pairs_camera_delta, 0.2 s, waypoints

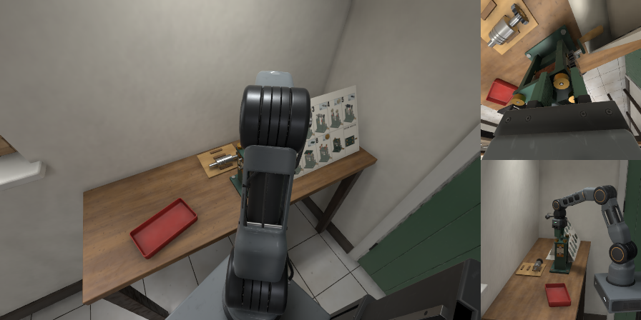R 89 -85 748, 0 70 72, 99 -9 8, 34. Base. Head -45 46. Camera 1443, 0 -70 -72

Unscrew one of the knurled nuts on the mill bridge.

position x=+0 y=+0 z=+0 rotation rx=+0.0 ry=+19.8 rz=+20.4 | base forward=+0 left=+0 turn_left=+0.0
